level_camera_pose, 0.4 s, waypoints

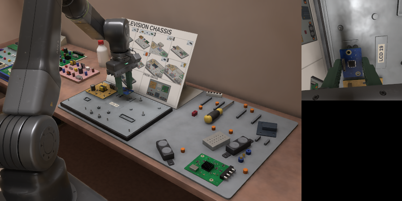R -137 590 1115, 0 100 0, -68 0 -74, 36. Base. Camera 1355, -4 50 86, 100 7 0
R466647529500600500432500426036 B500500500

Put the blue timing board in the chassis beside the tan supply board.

R465648529500600500432500426030
